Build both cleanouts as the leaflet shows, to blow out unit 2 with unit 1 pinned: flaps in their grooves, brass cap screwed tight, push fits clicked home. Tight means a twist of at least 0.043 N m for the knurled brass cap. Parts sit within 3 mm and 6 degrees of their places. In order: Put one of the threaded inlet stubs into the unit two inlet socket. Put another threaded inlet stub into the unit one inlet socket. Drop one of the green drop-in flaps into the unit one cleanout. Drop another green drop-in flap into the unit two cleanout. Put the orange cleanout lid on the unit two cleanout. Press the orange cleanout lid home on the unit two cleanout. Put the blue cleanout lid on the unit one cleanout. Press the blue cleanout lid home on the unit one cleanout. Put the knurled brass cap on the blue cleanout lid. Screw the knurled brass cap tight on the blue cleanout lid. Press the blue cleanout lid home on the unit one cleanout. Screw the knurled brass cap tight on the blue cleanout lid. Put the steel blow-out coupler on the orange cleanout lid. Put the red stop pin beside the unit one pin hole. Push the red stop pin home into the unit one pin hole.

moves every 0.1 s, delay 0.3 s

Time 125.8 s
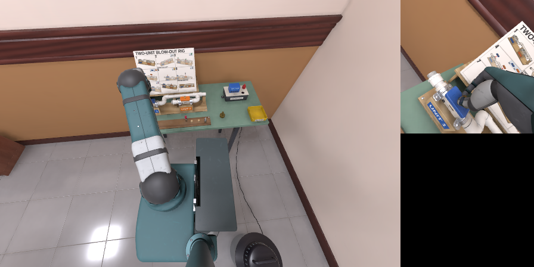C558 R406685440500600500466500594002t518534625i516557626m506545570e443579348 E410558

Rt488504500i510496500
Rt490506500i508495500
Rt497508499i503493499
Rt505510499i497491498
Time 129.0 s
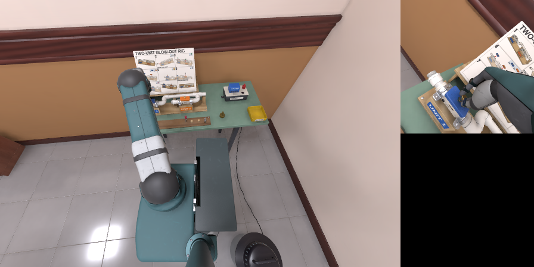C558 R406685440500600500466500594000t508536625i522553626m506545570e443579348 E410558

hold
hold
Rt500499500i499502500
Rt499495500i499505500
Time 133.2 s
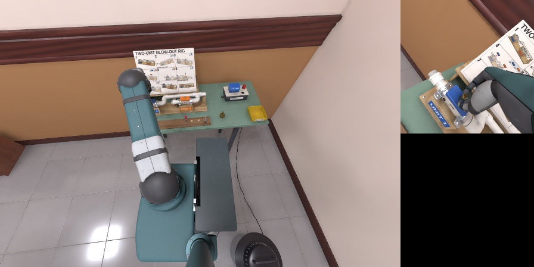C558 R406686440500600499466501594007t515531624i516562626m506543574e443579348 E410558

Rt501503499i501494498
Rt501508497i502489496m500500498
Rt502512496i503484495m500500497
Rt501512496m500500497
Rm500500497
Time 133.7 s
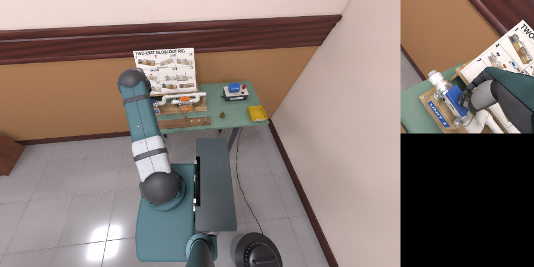C558 R406686440500600499466501594001t515535625i516560626m506544574e443579348 E410558

Rm500500497
Rm500500497
hold
Rm500500497
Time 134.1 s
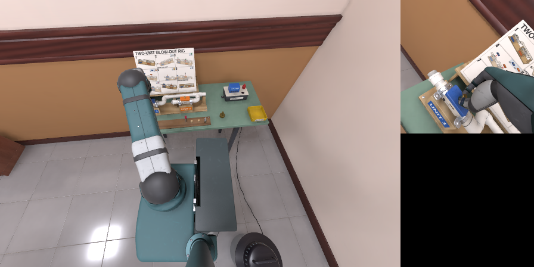C558 R406686440500600499466501594000t515536624i517558626m506544571e443579348 E410558

hold
hold
Rt502511496m500500497
hold
hold
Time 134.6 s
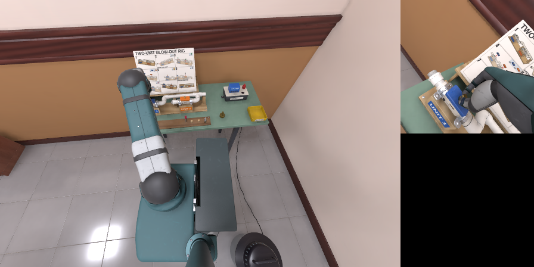C558 R406686440500600499466501594000t515536624i517558626m507544566e443579348 E410558

Rm500501499
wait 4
Rt501507498i501493498m500500501
Rt500496500i501504500m500500502
Rt498495500i501504500m500500503
Rt495497500i505502500m500500503
Rt491501500i508498500
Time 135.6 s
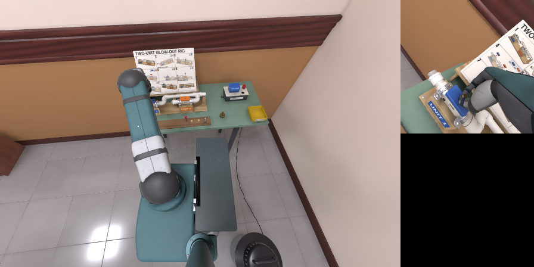C558 R406686440500600499466501594001t515536624i517558626m507545563e443579348 E410558

Rt490505500i509495500m500500502
Rt493506500i506494500
Rt500508500i500493499m500500502
Rt508511499i495489497
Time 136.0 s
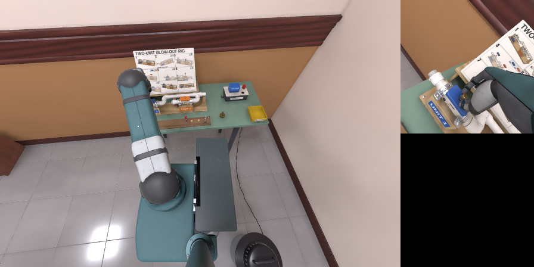C558 R406686440500600499466501594006t510532624i522561626m507545567e443579348 E410558

Rt512513497i494487495
Rt512507498i496492497
hold
Rt511509497i497492496
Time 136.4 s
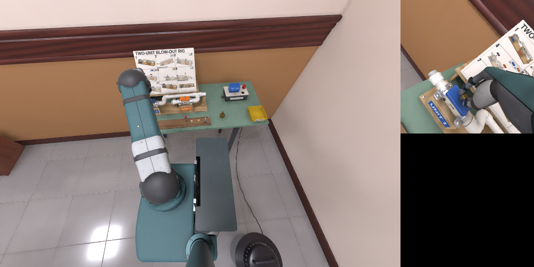C558 R406686440500600499466501594000t506540624i525553626m507545569e443579348 E410558

Ri496491496m500500501
Rt509512495
Rt508513495i496489496
Rt507514494i497488495
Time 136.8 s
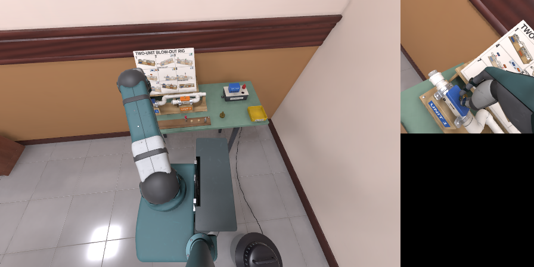C558 R406686440500600499466501594000t511537625i523554626m507545569e443579348 E410558

Ri498487495
hold
Rt498498500i499501500
R503499499500500500500t497493500i500505500
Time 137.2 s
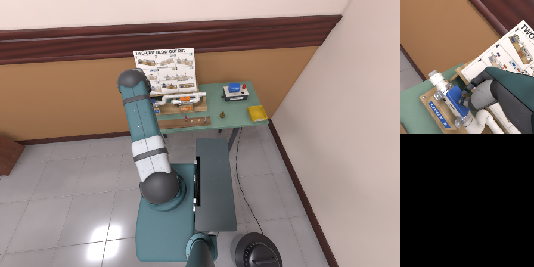C558 R406686440500600499466501594000t515536624i519557626m507545570e443579348 E410558

Rt496493500i499505500
Rt494496500i503503500
R500500500t490500500i507500500
Rt488504500i511496500
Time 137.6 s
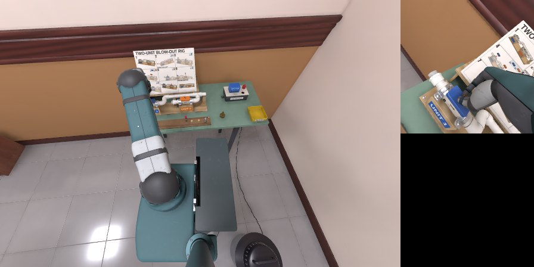C558 R406686440500600500466500594000t520537624i516559626m507545570e443579348 E410558

Rt490506500i510494500
Rt496507500i504493499
Rt504510499i497490497
Rt510513498i493486496
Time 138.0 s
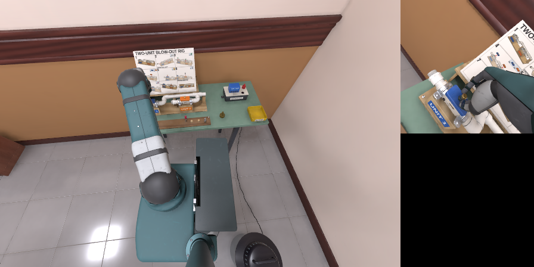C558 R406686440500600500466500594005t509533624i523561626m507545570e443579348 E410558

Rt512508499i495490497
Ri496491497
Rt511508498
Rt511509497
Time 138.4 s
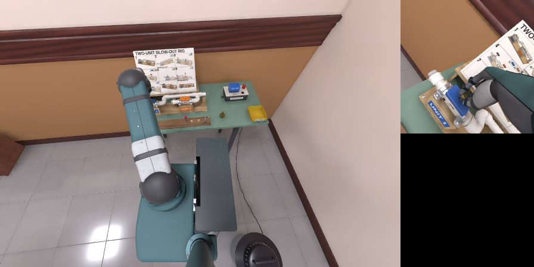C558 R406686440500600499466501594000t506541624i525554626m507545570e443579348 E410558

Rt511510496i497489495
Rt511512495i496488495
hold
Rt510513495
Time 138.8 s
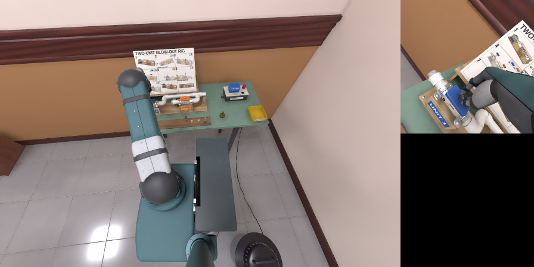C558 R406686440500600500466500594000t508539624i523555626m507545570e443579348 E410558

Rt508514494
Rt502499499i497500499
Rt500496500i498503500
Rt500495500i498504499
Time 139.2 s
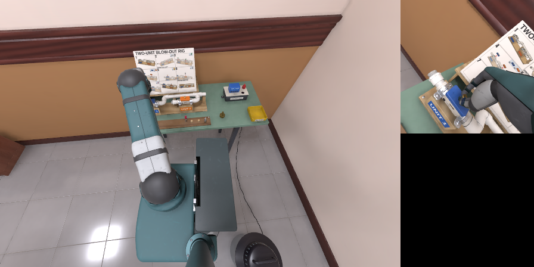C558 R406686440500600500466500594000t515536624i518558627m507545570e443579348 E410558

Rt498496500i501503500
Rt493498500i505501500
Rt489502500i510497500
Rt488506500i511494500
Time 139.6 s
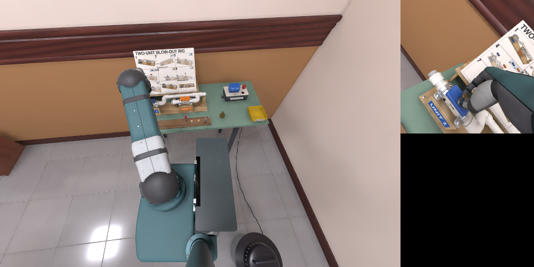C558 R406686440500600500466500594004t517534624i516561626m507545570e443579348 E410558

Rt493507500i506493500
Rt501509499i499491498
Rt509512498i495488496
Rt511512497i494487495
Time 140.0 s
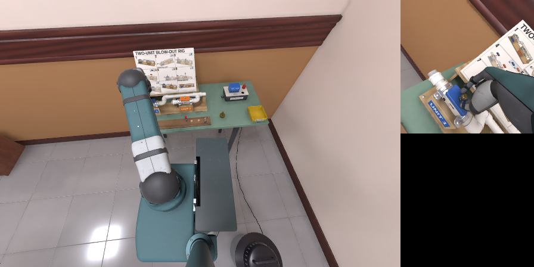C558 R406686440500600499466501594004t507534624i525560626m507545570e443579348 E410558

Rt511507499i495492497
Rt511507498i496492497
Rt511509497
Ri497490496
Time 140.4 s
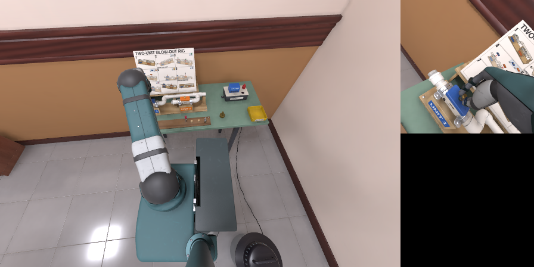C558 R406686440500600499466501594000t507540624i525553625m507545570e443579348 E410558

Rt509512495i496489495
Rt509513495i497488495
Rt508514494i498486494
Ri499486495
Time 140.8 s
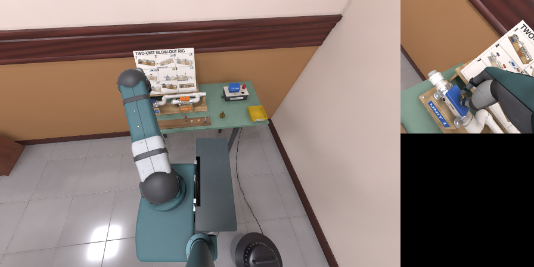C558 R406686440500600500466500594000t511537624i522556626m507545570e443579348 E410558

hold
Rt500498500i499502500
Rt497493501i499505500
Rt496492501
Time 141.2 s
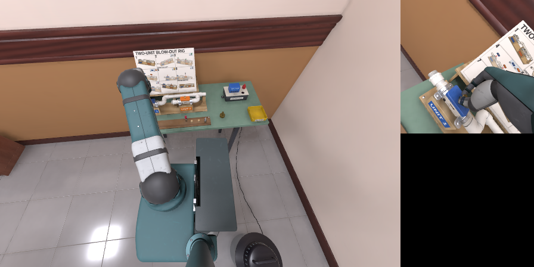C558 R406686440500600500466500594000t517537624i517558626m507545570e443579348 E410558

Rt493495500i503503500
Rt490500500i509499500
Rt488505500i512496500
Rt491507500i509494500
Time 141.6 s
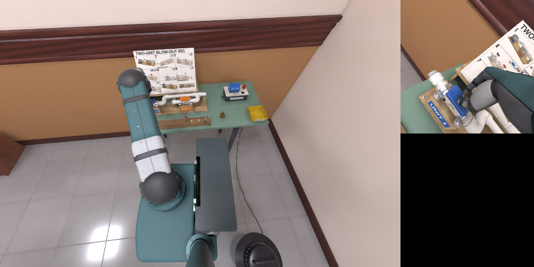C558 R406686440500600500466500594005t518533624i515562626m507545570e443579348 E410558

Rt498508499i502492499
Rt506511498i496489497
Rt511512498i494486496
Rt511507499i495491497
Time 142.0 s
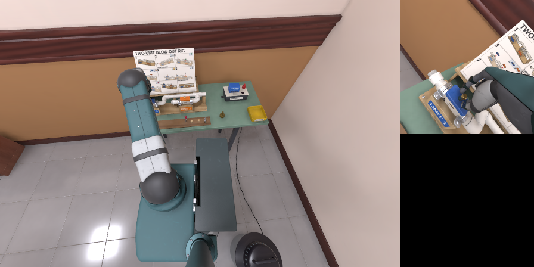C558 R406686440500600499466500594002t505535624i527559626m507545570e443579348 E410558

Rt511507499
Rt511508498i496491496
Rt511509497i496490496
Rt511511496i496489495
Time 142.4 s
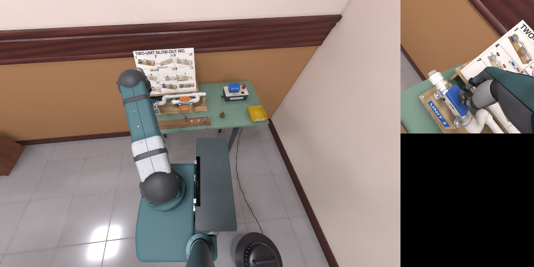C558 R406686440500600500466500594000t508540624i524554626m507545570e443579348 E410558

Rt509513495
Rt507513494i498489495
R504500502
Rt500509496i499489496
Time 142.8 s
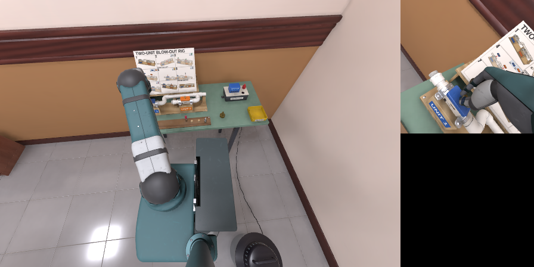C558 R406686439500600499466501594000t516538625i520555626m507545570e443579348 E410558

Rt495504498i499491497
Rt495495501i499499499
Rt495487503i498508501
Rt497486503i499511502
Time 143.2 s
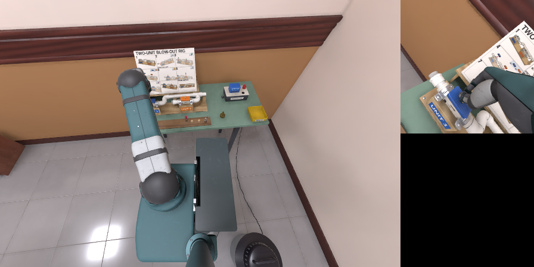C558 R406686440500600500466500594000t523546621i518552625m507545570e443579348 E410558

R499499499t497489502i499509501
R499499499i500504500
Rt498498500i501502500
Rt498499500
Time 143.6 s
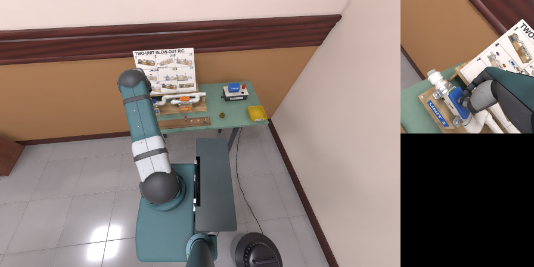C558 R406686440500600499466501594003t518534623i516560626m507545570e443579348 E410558

Rt500501500i499500500m500500501
Rt500500501m500500502
Rt499500501
Rt499497501i500503500m500500502
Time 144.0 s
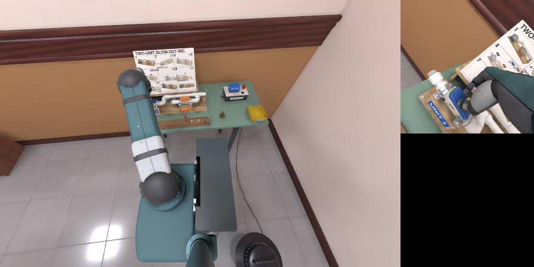C558 R406686440500600499466501594008t516531624i516563626m507545570e443579348 E410558

hold
Rt500498500
Rm500499501
hold
hold
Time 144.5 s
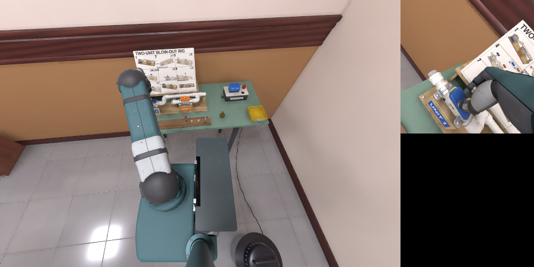C558 R406686440500600499466500594011t515529625i515565626m507545573e443579348 E410558

Rm500499501
R501500500
R503499501
R505498501500501500500
R506498502
R505499502
R504499501
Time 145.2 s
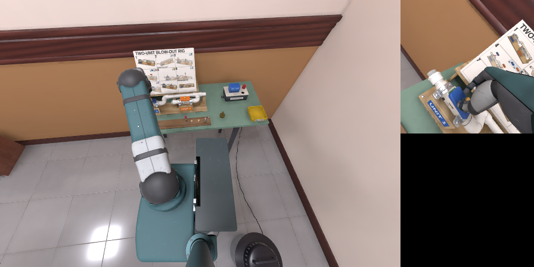C558 R407685440500600500466500594011t515529625i515565626m507543575e443579348 E410558

R503499500501500500500
hold
hold
R500501500
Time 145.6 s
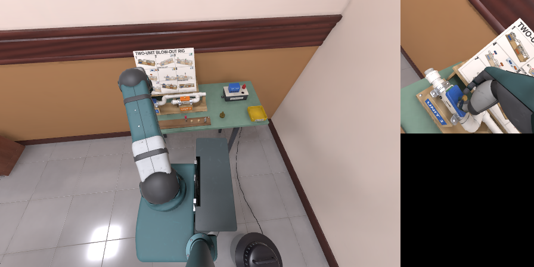C558 R409685440500600500467500594011t515529625i515565626m507543575e444578348 E410558

hold
R500500500
Rt500505500i500493500
hold
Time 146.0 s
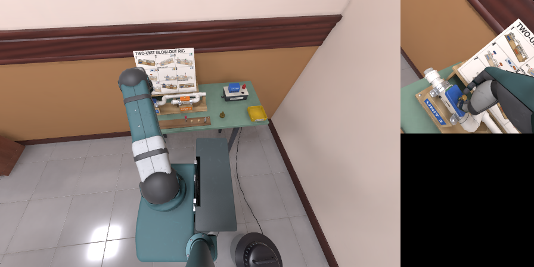C558 R409685440500600500467500594011t515529625i515565626m507543575e444578348 E410558

Rt500505500i501492500
Rt500505500i501492500
Rt500501499i501495499
Rt500504498i501494497m500500499
Rt501509497i502490496m500500497
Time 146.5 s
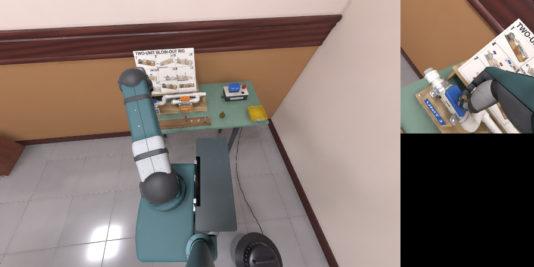C558 R409685441500600500467500594003t515533625i516559626m507543574e444578348 E410558

Rt501513496i502490495
Rm500500497
Rt501510497i501491497m500500497
Rt501506499i500494498m500500497
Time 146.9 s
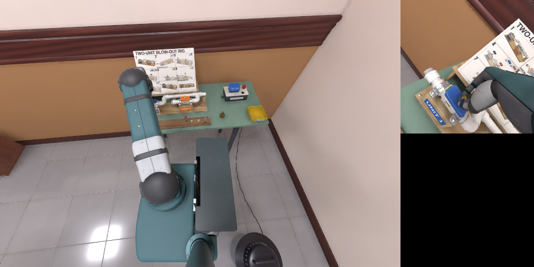C558 R409685441500600500467500594002t515532624i516556626m507543574e444578348 E410558

Rt501505499i500495498m500500497
Rm500500497
Rm500501498
Ri501495499
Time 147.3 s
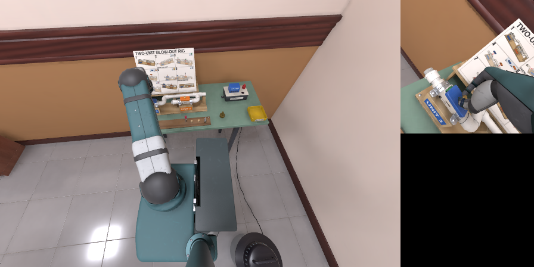C558 R409685440500600500467500594001t515534624i516557626m507543569e444578348 E410558

R500498500
R499497500
R496498499
R494499499
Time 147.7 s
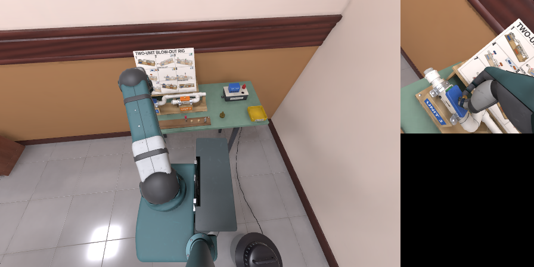C558 R409685440500600500467500594002t515534624i516557626m507544567e444578348 E410558

R493500499499499500500
R494501499
R496502500
R498503500
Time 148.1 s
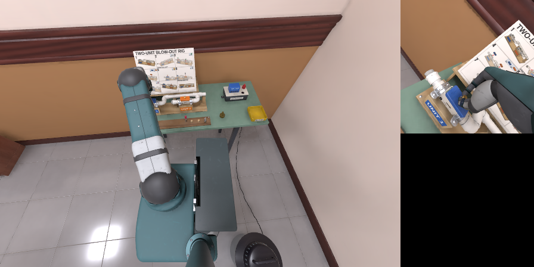C558 R407684440500600500467500594002t515534624i516557626m507544567e444578348 E410558

hold
hold
hold
Rt501503499i500497499
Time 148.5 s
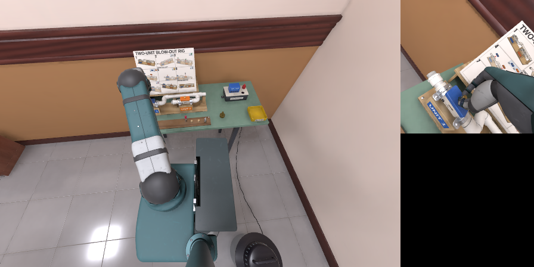C558 R406685440500600499466501594002t515534624i516557626m507544567e443579348 E410558

Rt500499500i500499500
Rt500498500i500502500
Rt500496500i500504500
Rt500495500i499508499m500500502
Rt500496500i499506499
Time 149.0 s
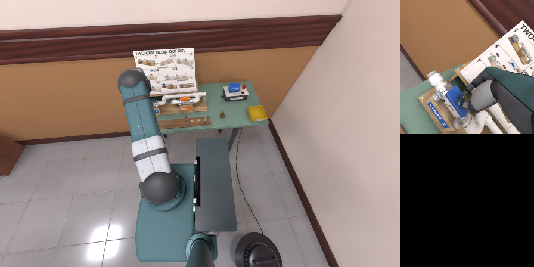C558 R406685440500600499466500594003t515533624i516558626m507544567e443579348 E410558

Rt500499500i499503500m500501503
R500500500t500501500m500500502
Rm499500502
Rt500501500m499500502
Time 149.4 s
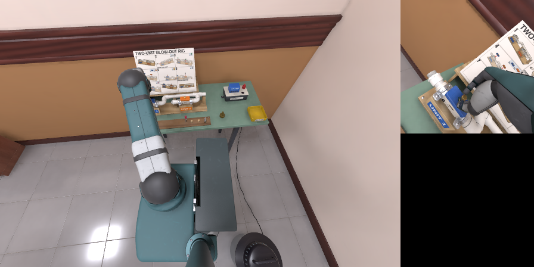C558 R406685440500600499466501594011t515528624i515564625m507544568e443579348 E410558

Rm500500502
Rm500500502
Rm500500502
R500502499
R500506499m500500502
R500509499m500499501
R500510499m500499501
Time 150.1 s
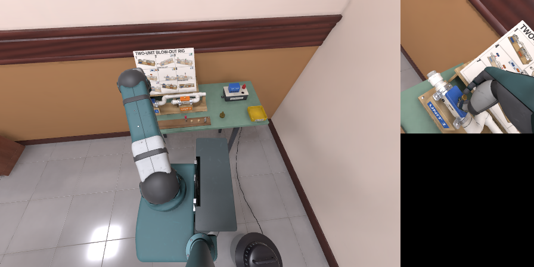C558 R406685440500600500466500594010t515529624i515565626m506544573e443579348 E410558

R501512498500500500500
R501516498i500501500
R501517498
R501517498
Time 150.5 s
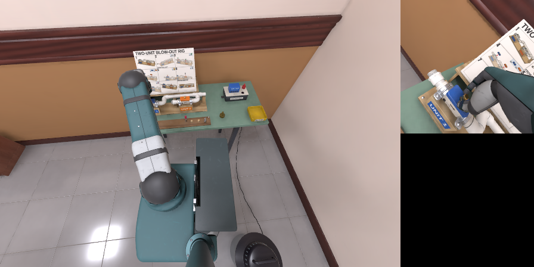C558 R405687441500600501466499594009t515529624i515563626m506543574e443581349 E410558

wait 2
R501513498
R501510498
R501505499t500500501
R501500499
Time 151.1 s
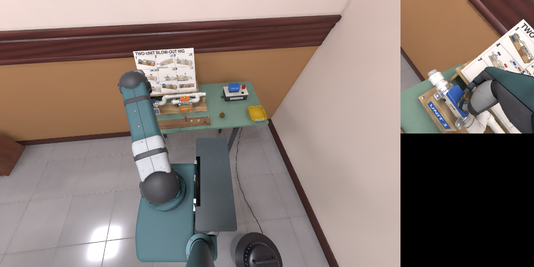C558 R405687441499600501466499594009t515530624i515564625m506543574e442581350 E410558

R501496499
R501494500
hold
R500497500
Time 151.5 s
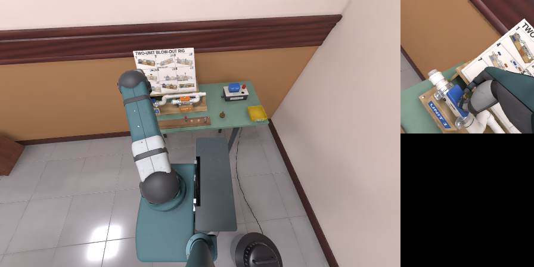C558 R406687440500600500466500594009t515530625i515564626m506543574e443580349 E410558

hold
hold
R500500500t500500499
hold
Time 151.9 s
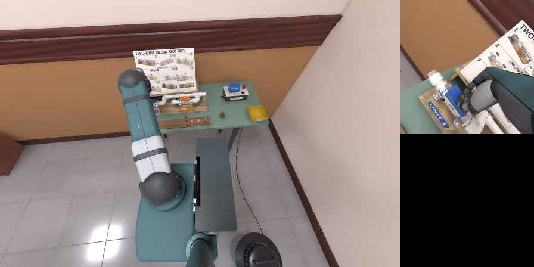C558 R406686440500600500466500594009t515530625i515564626m506543574e443579348 E410558

hold
hold
R499501501
hold
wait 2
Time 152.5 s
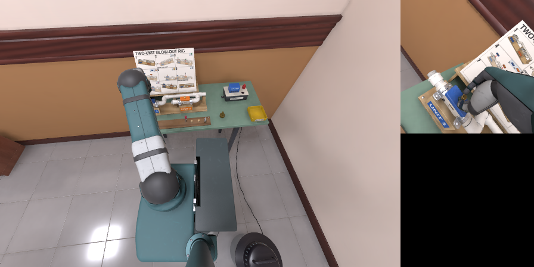C558 R406686440500600500466500594009t515530624i515564626m506543574e443579348 E410558

Rt500504500i501495500
hold
Ri500494500
Rt500499500i500494500
Ri500495500
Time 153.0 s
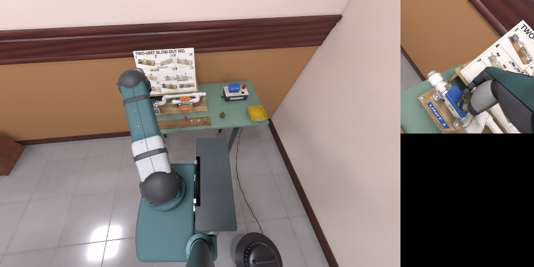C558 R406686440500600500466500594008t515530624i515563626m506543574e443580349 E410558

Rt500501500i500498499
Rt500506499i501495498m500500499
Rt500508498i501493497m500500497
Rt500505499i501494498
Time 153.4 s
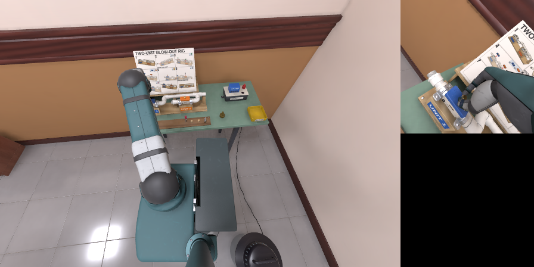C558 R406686440500600500466500594004t515531624i516557626m506543574e443580348 E410558

Rt500505499i501493498m500500497
Rm500500497
Rt500506498m500500497
Rm500500497
Rm500500497
Rm500500497
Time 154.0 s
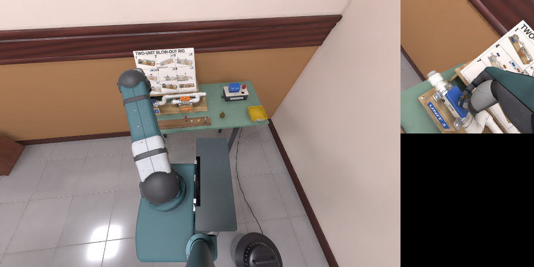C558 R406686440500600500466500594002t515533624i516556626m506544570e443580349 E410558

Rt500507498i501493497m500500497
Ri501492497
Rm500501498
Rm500501498
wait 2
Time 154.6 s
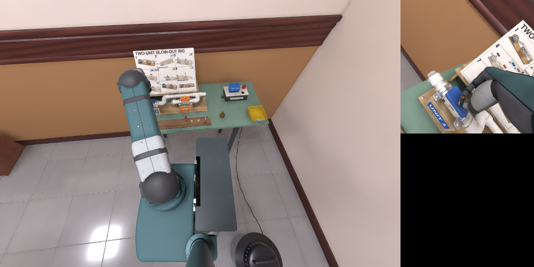C558 R406686440500600500466500594002t515533624i516556625m506545564e443580349 E410558

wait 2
Rt501505498i501495498m500500501
Rt500496500i500504500m500500502
Rt498495500i501505500m500500503
Rt495497500i505503500m500500503
R500499500t491501500i509499500
Rt490505500i510495500m500500502
Rt493506500i507494500
